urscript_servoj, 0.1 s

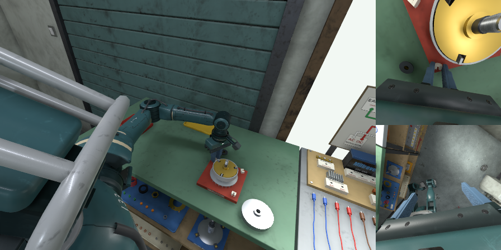R joints -15 133 38 94 -46 101 -151, 384 -317 322, 0 0 -100, 0 -100 0, 110. L joints 82 69 -80 97 87 -93 -42, 455 387 38, 0 0 -100, -94 -35 0, 19. Torso joints 333. Base. Camera 202 -155 633, 17 80 -58, 98 -18 4
servoj([-0.2564, 2.3282, 0.6683, 1.6389, -0.8075, 1.7626, -2.6357]) # right
rq_move(0) # right
servoj([1.4286, 1.1988, -1.3964, 1.6931, 1.5238, -1.6147, -0.7266]) # left
rq_move(212) # left
set_torso([0.333])
set_base([0.000, 0.000, 0.0000])

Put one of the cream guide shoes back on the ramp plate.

rq_move(254) # left
set_base([0.000, 0.000, 0.0003])
